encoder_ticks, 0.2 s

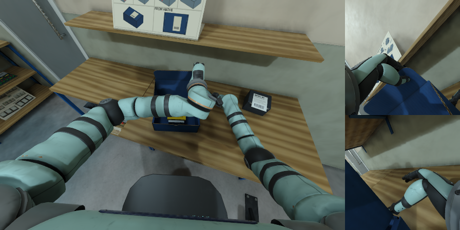R joints 38 17 -9 63 97 -51 21, 623 -86 858, 0 93 -38, 100 0 0, 81, tips 13 -9 103, 18 88 105, 3 90 105. L joints 71 15 -63 103 18 -118 117, 544 -71 1064, 77 0 -64, -64 -1 -77, 0, tips 13 -30 105, 19 -43 105, 3 -43 104. Torso joints 249. Base. Head 3 49. Camera 132 3 1363, 56 4 -83, 6 -100 -1
2483,2237,1951,2770,3148,1466,2291,81,13,-9,103,18,88,105,3,90,105,2859,2215,1327,3219,2250,710,3375,0,13,-30,105,19,-43,105,3,-43,104,249,0,0,2048,2084,2606

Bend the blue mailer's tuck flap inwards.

2483,2237,1951,2770,3148,1466,2291,81,13,-12,102,18,89,105,3,90,105,2842,2220,1243,3228,2123,690,3444,0,15,-52,96,17,-32,100,4,-40,103,249,0,0,2048,2085,2606
